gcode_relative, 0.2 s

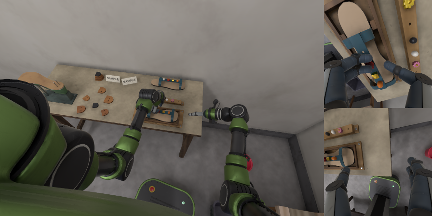R 571 -45 114, 23 31 -92, 20 -94 -26, 126, tips 0 -75 146, 12 74 147, -12 74 147. L 568 228 63, 3 -2 -100, 96 -26 3, 22, tips 0 20 129, 12 -19 131, -12 -19 126. Camera 93 24 923, 48 18 -86, 36 -93 0

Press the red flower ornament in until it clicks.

T2 G91 G1 X0.0 Y0.0 Z0.0 A0.0 B0.0 C0.0 S24.0
T2 M100 (middle) 0.0 0.0 1.0
